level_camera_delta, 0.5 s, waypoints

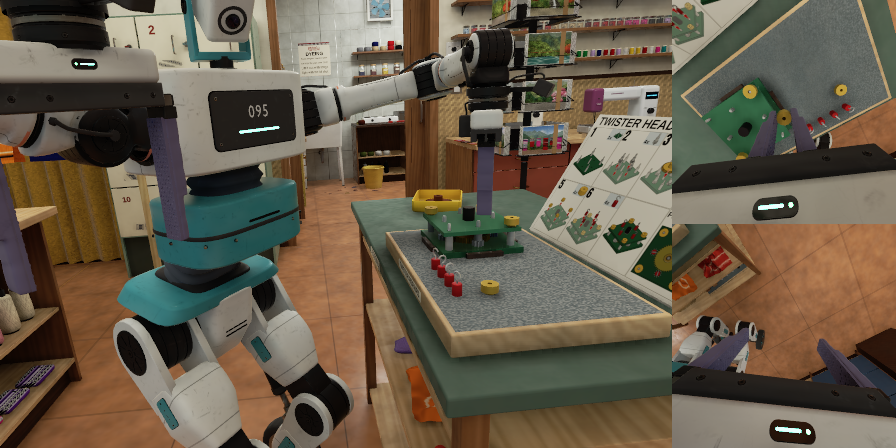R -208 115 361, 0 100 0, -57 0 -82, 128. L 253 196 745, 0 100 -1, -34 -1 -94, 26. Base. Camera 333, -2 28 96, 100 6 0

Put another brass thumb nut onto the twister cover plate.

R500500500 L533500596501375500474 B500500500
